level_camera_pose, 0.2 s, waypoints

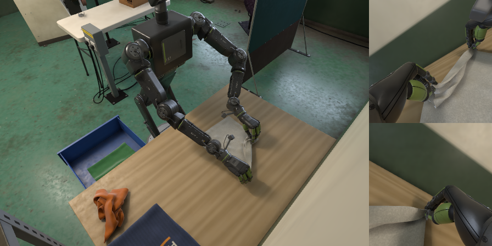R 261 1013 517, 47 83 -29, 57 -54 -62, 0, tips 15 39 125, 22 53 126, 5 52 126, -13 47 122, -28 49 109. L 327 1012 746, 24 85 -47, -59 52 62, 0, tips 15 -44 123, 26 -54 126, 5 -45 123, -12 -47 122, -28 -49 109. Base. Camera 1849, -3 76 65, 100 5 0
R565753379547583471557446438000t500500500i500500500m500500500r500500500l500500500 L582753436524585453441552562000t500500500i500500500m500500500r500500500l500500500 B500500500

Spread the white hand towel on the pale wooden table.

Rt504531485i498481492m499494496r500503500l499503501 L582753437525584452442553562000t503477488i494516493m500502498r499497500l499497501
